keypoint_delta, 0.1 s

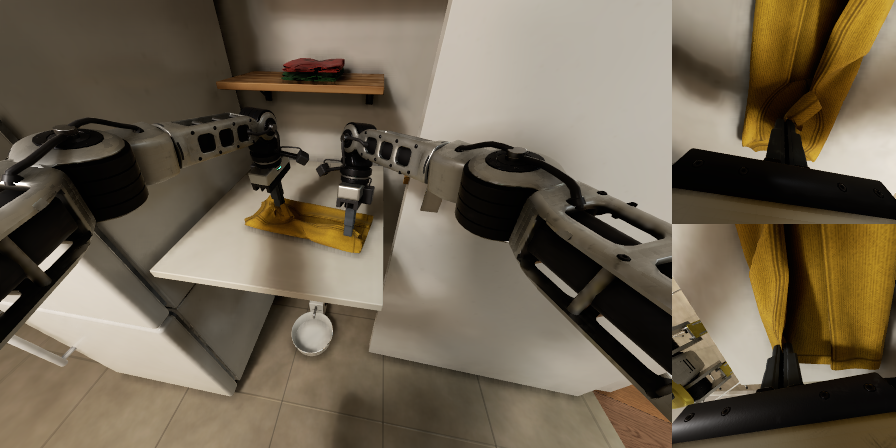R 31 364 408, -8 96 -28, 28 29 91, 2. L -156 350 513, 3 99 10, -29 11 -95, 2. Base. Camera 1265, 0 65 76, 100 0 0

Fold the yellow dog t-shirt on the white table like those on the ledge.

R503506508497496491499500498 L501508504501500506499500497 B500500500
